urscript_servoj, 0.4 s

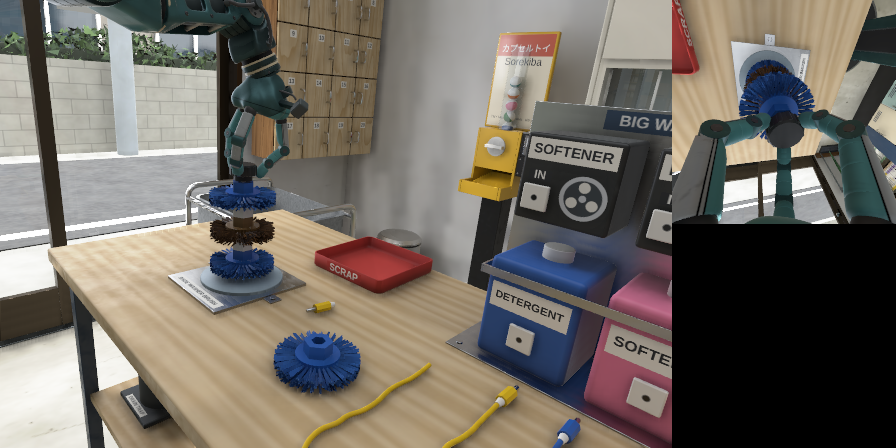R joints -19 47 48 -19 -76 -135, 599 171 216, -22 9 -97, -89 40 24, 39, tips 0 -26 152, 24 14 152, -25 14 152. Torso joints 842. Base. Camera 182 -497 366, 66 69 -30, 73 -68 7
servoj([-0.3395, 0.8237, 0.8320, -0.3249, -1.3307, -2.3594])
rq_move(188)
set_thumb([0.000, -0.026, 0.152])
set_index([0.024, 0.014, 0.152])
set_middle([-0.025, 0.014, 0.152])
set_torso([0.842])
set_base([0.000, 0.000, 0.0000])

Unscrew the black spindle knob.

servoj([-0.3395, 0.8180, 0.8457, -0.2798, -1.2933, -2.4879])
rq_move(213)
set_thumb([0.000, -0.012, 0.145])
set_index([0.005, 0.003, 0.142])
set_middle([-0.005, 0.003, 0.142])
set_base([0.000, 0.000, -0.0005])
